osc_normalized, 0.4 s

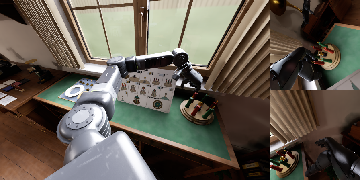R 628 -197 198, 1 80 -60, 100 -4 -4, 96, tips 15 -12 123, 21 106 124, 4 106 125, -13 107 122, -28 104 102. L 560 211 198, 24 12 -96, -41 91 1, 34, tips 15 -13 125, 15 -81 125, 6 -43 75, -10 -40 66, -21 -39 59. Base. Head 54 41. Camera 74 68 582, 40 61 -68, 80 -59 -5

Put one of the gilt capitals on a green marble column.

[0.000, 0.000, 0.000, 0.000, 0.000, 0.000, -1.00, 0.000, 0.000, 0.000, 0.000, 0.000, 0.000, 0.000, 0.000, 0.000, 0.000, 0.000, 0.000, 0.000, 0.000, 0.000, -0.460, 0.389, 0.019, 0.010, -0.006, 0.217, 0.40, 0.006, -0.009, 0.000, 0.003, 0.020, 0.001, 0.000, -0.007, 0.000, 0.001, -0.006, 0.000, 0.000, 0.000, 0.000, 0.000, 0.000, 0.000, 0.000, 0.000]
